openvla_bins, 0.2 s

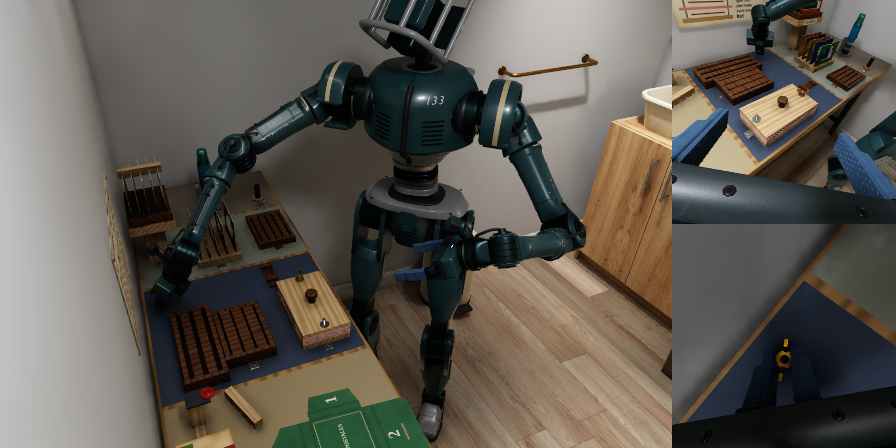R -469 205 1443, -48 64 60, 29 -53 80, 15. L 162 82 1179, -82 15 55, 44 -45 78, 110. Base. Camera 980, -1 -84 -55

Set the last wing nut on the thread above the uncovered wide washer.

135 117 119 128 119 122 0 128 128 128 128 128 128 255 128 128 128
